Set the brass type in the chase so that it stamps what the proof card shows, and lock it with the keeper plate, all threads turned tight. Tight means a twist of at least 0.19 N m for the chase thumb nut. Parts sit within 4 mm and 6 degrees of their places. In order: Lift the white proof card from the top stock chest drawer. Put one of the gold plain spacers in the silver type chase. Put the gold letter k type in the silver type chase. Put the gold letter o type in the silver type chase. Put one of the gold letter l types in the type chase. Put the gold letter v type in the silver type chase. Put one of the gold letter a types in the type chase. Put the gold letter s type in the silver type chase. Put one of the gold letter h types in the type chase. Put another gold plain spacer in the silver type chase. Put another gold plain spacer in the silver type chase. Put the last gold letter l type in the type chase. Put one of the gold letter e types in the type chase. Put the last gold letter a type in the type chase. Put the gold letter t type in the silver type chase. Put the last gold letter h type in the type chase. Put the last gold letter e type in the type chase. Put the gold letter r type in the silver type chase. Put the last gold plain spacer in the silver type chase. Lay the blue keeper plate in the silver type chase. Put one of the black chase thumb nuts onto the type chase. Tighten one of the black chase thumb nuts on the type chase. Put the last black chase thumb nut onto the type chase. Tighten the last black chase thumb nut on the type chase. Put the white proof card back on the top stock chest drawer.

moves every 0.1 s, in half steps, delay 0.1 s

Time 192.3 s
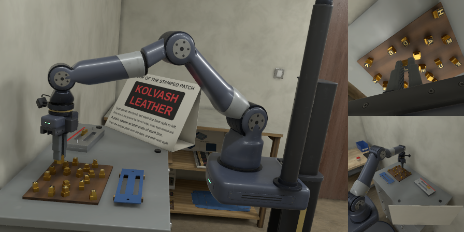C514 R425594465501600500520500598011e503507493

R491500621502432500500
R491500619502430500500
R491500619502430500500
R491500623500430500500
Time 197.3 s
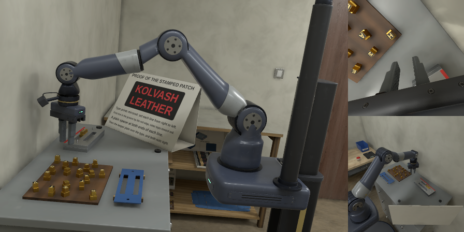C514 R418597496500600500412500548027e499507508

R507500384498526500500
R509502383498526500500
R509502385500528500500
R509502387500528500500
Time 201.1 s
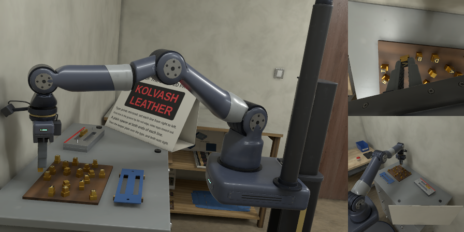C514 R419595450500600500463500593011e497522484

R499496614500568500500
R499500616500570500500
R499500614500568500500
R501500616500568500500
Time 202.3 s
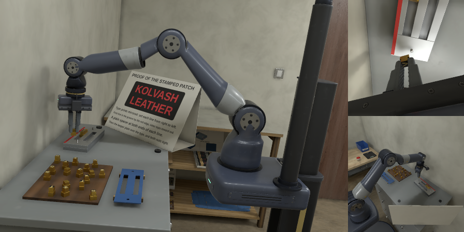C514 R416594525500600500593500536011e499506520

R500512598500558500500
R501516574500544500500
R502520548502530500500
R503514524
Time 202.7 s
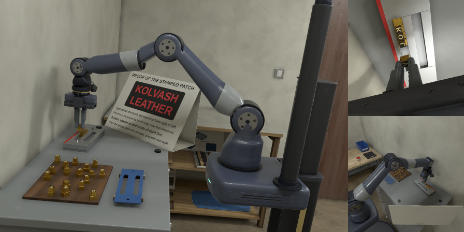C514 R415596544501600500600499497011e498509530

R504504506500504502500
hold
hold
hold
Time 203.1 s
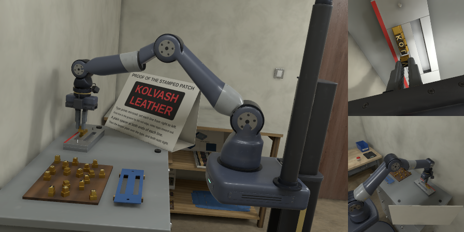C514 R416598546500600500600500493011e498510532

hold
R504500498
R504500496
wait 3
R506508500
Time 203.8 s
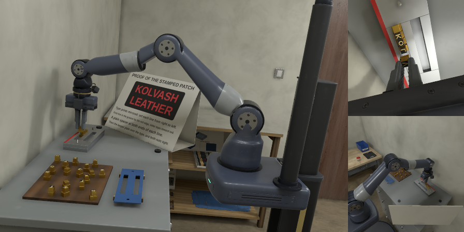C514 R415598545500600500600500493011e498510531

R506516500
R504520502
R504520502
R504518502
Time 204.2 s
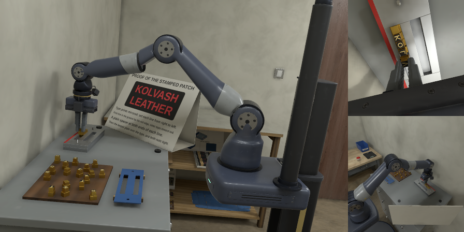C514 R416601545500600500600500493011e497510532

R504516502
R504514502
R504508504
R504504504
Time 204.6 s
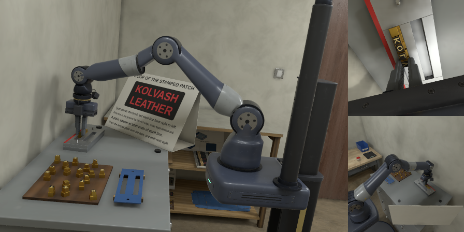C514 R416604546500600500600500493011e496512532

R504502504
R504502504
hold
R504502502
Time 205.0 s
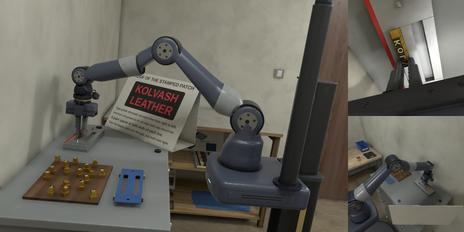C514 R416604546500600500600500493011e496512532

hold
hold
R504502502500500500510
R504502502500498500507
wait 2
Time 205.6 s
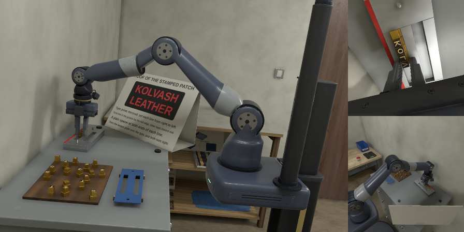C514 R416604547500600500600500494018e496512532

R504494498
R504480498
R506472490500496500503
R507472476500486500500
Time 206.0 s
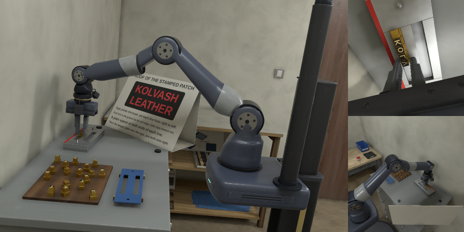C514 R416603546500600500600500494018e497511532

R510478450500468500500
R512482417500450500500
R513488397500440500500
R515494387500432500500
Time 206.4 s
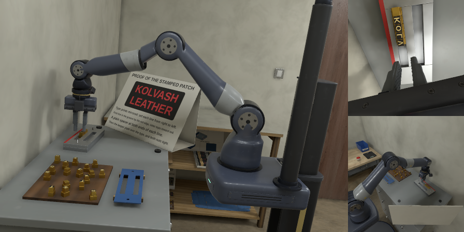C514 R417597536500600500599500517021e499507527

R517500385500430500500
R517500385500430500500
R517500385500430500500
R515502385500430500500
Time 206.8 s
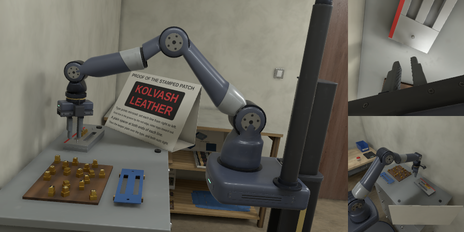C514 R420596510500600500577500564021e501504515

R515506389500432500500
R515510397498436500500
R514514411498446500500
R509520438500462500500
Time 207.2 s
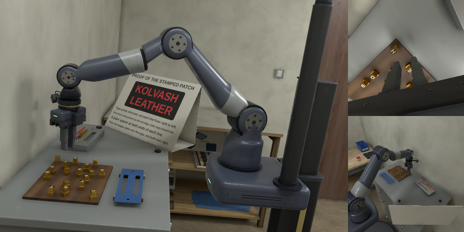C514 R422597486500600501534499594021e502505503

R507518468500480500500
R506510490498492500500
hold
hold
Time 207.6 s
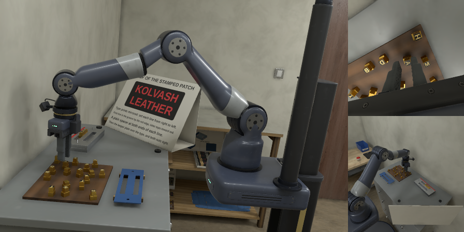C514 R423601476500600500516499599021e501507498

hold
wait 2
R504500504
hold
hold
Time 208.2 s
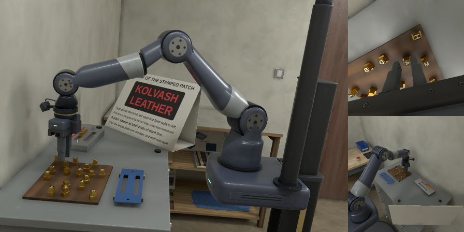C514 R423601477500600500516500599021e501507499

hold
R504510504500500502497
R504520504
R504524504
R502522502
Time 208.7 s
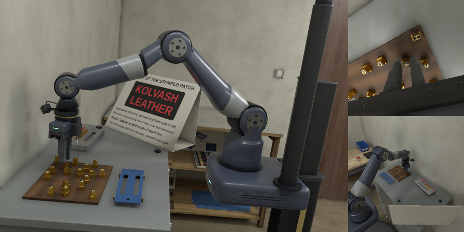C514 R424603477500600500516500599018e501507499

R502516502
R504508502500500500491
R504502502
R504500502500500500496
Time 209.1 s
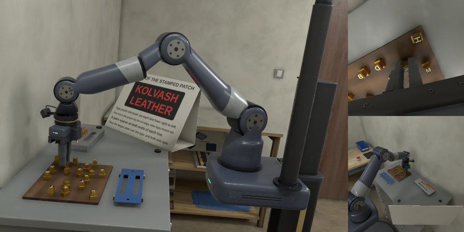C514 R424606477500600500516500599012e500509498

hold
R502498502500500500496
R502490502500500500504
R504482502
R504470502
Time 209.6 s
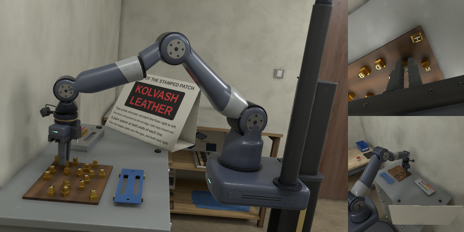C514 R423605477500600500516500599011e500509498

R504462506
R501462518500490500500
R500470536500474500500
R497478564500454500500
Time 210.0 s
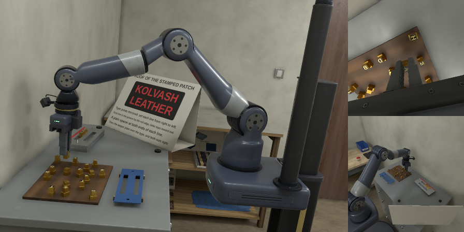C514 R423597479500600500510500599011e502506500

R492482590500436500500
R491492605500426500500
R491496611500422500500
R491498609502422502500
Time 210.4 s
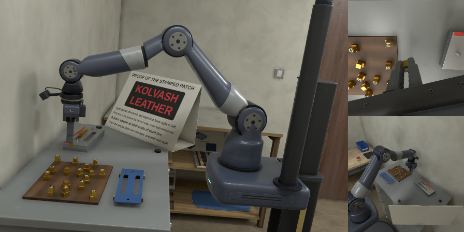C514 R421594499500600499462501593011e502503508

R489500611502420502500
R491502611502418500500
R491504611502418500500
R491506603500424500500
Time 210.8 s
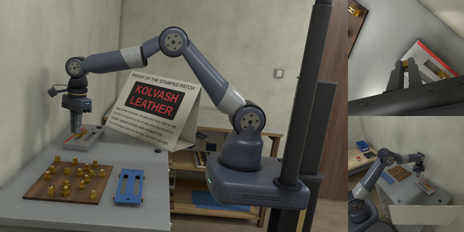C514 R418594523500600500416500554011e501504519

R492510594500430500500
R495516572502446502500
R498520546502466502500
R501514522500482500500
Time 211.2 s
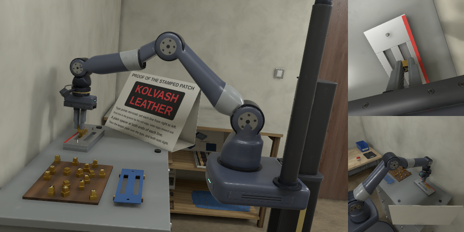C514 R416596541500600500401500511011e498508529

hold
hold
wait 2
R504500500
R504500498
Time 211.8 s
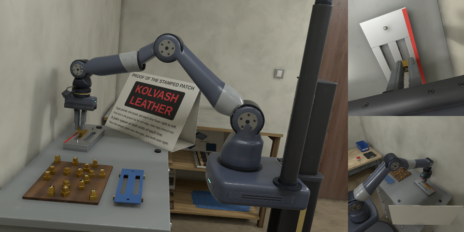C514 R416598543500600499400501507011e498510530

hold
hold
hold
R504508500500500502500
R504516502
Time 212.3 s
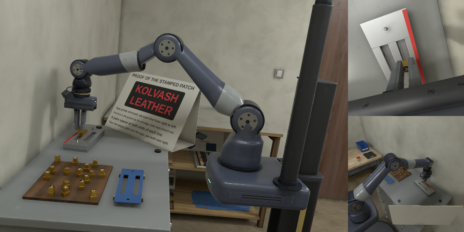C514 R416598542500600499400501507011e498509530

R504520502
R504520500
R504520500
R504518502
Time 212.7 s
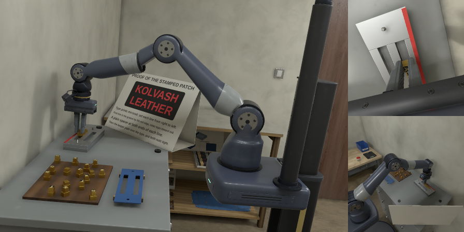C514 R416601542500600499400500507011e497510530

R504514504
R504508504
R504504502
R504502502
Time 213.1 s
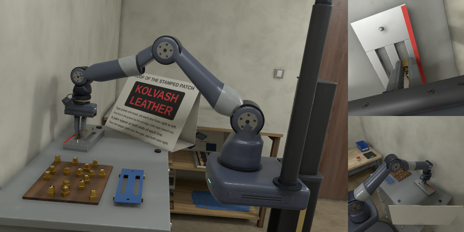C514 R416604543500600499400500507011e496512531

R504502500
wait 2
R504500500500500500510
R504500500500500500507
hold
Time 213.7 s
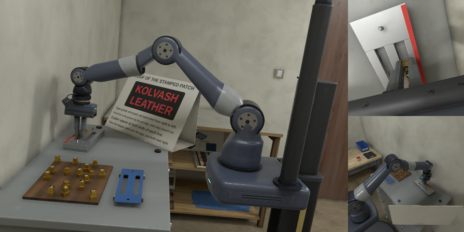C514 R416604543500600500400500507012e496512531

hold
R504494500
R504480500
R508472492500506500509
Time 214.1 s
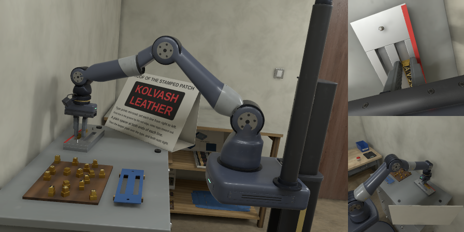C514 R416604543500600500400500507018e496511531

R513472475500518500500
R524476447500536500500
R534482418500556500500
R541490398500570500500
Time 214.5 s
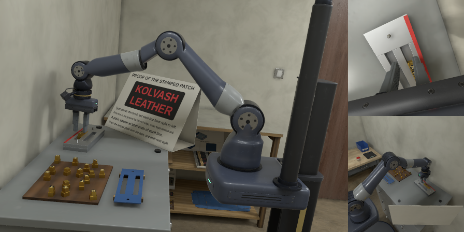C514 R418598537500600500402500521027e500506528

R545496388500576500500
R547498384498582500500
R549500384498584500500
R549500384498582498500
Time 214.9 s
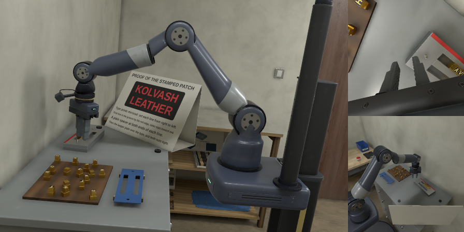C514 R427596513499600501428499570027e506498516

R549500382498582498500
R547500386498580500500
R547502386498582500500
R547502388498582500500
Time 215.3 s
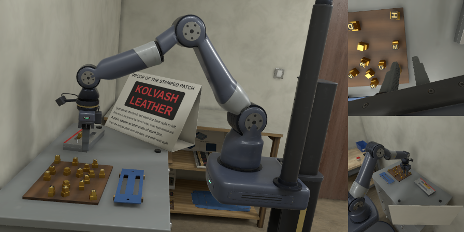C514 R437596487500600501483499598027e512494504

R547500388498580500500
R547500388498580498500
R547502388498582498500
R545506388498580500500
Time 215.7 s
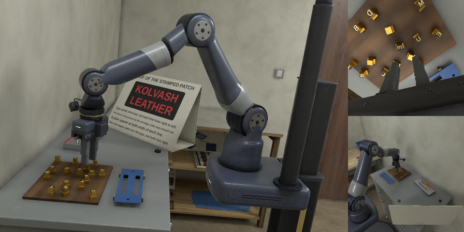C514 R447596462500600501543499590027e516494493

R543508394498574500500
R538514412498564500500
R525520441498544500500
R515518467498526500500
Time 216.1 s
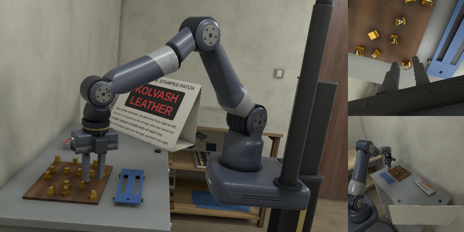C514 R455598439500600501584500554027e519497482

R508510490
R504502500500504500500
hold
hold
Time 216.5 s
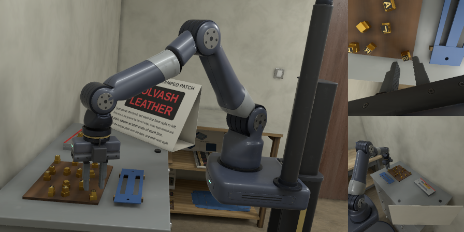C514 R457601434500600501590500544027e519499479

R504510504498500500491
R506520504498502500500
R504526504
R502524502
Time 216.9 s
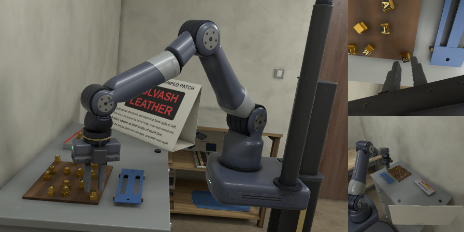C514 R457603434500600500590500543018e518500479

R502514502
R504504502500500500491
hold
R502502502500500500496
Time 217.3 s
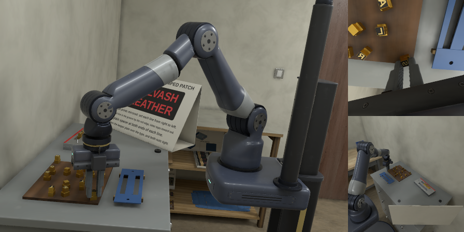C514 R457606434500600500590500543012e517501478

hold
R502500502500500500496
R502492502500500500504
R504480504
R504468504
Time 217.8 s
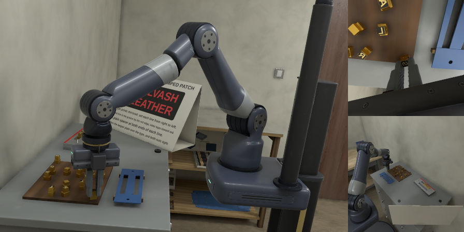C514 R457605434501600500590499543011e517501478

R502460506
R495462518500502500500
R488470537500506500500
R477478567500510500500
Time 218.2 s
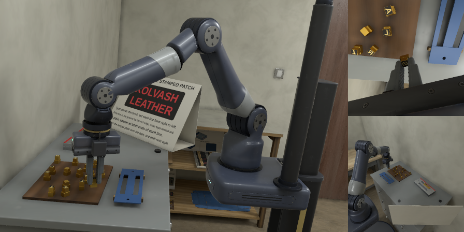C514 R456597437500600500591500542011e519498480

R466484594500512502500
R461492606500514500500
R459498612500516500500
R457500616500516500500
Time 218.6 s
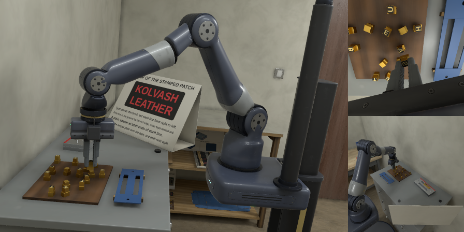C514 R448594457501600500595499533011e518494490

R459500616502516500500
R459500614502516502500
R457500616502514502500
R457500614500514500500
